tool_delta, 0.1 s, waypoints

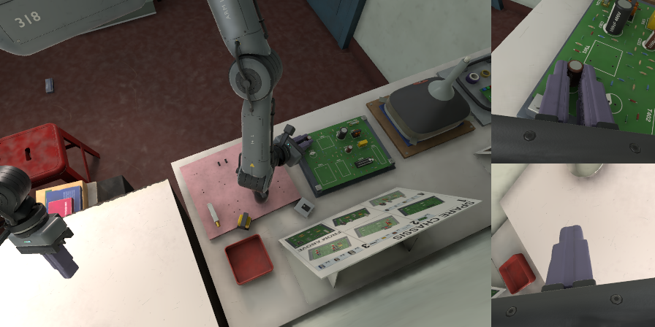R -365 697 99, 28 80 -52, -93 36 5, 0. L 194 919 531, 70 43 58, 63 2 -78, 14. Base. Camera 970, 0 90 44, 100 0 0

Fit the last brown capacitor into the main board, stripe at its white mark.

R500501500500500499501 L498499500504499497486 B500500500
